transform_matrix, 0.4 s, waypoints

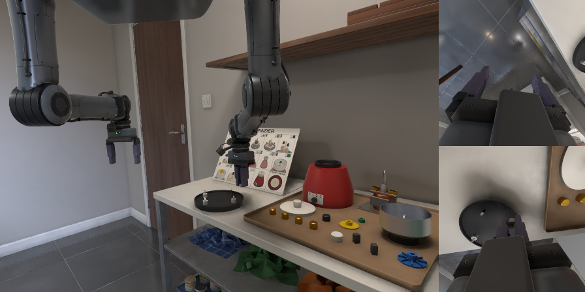R 384 -206 86, 0 0 -100, -72 -70 1, 17. L 381 234 189, 0 0 -100, -15 -99 0, 94. Base. Camera -559 -178 365, 99 5 -14, 5 -100 -5
right matrix: 0.696 -0.718 -0.004 0.384 -0.718 -0.696 -0.004 -0.206 0.001 0.006 -1.000 0.086; gripper: 0.017
left matrix: 0.988 -0.153 -0.001 0.381 -0.153 -0.988 0.000 0.234 -0.001 0.000 -1.000 0.189; gripper: 0.094
base: 0.000 0.000 0.000

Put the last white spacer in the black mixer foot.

right matrix: 0.668 -0.744 0.003 0.445 -0.744 -0.668 -0.004 -0.169 0.005 0.000 -1.000 0.080; gripper: 0.013
left matrix: 0.988 -0.153 -0.002 0.381 -0.153 -0.988 -0.001 0.234 -0.002 0.001 -1.000 0.189
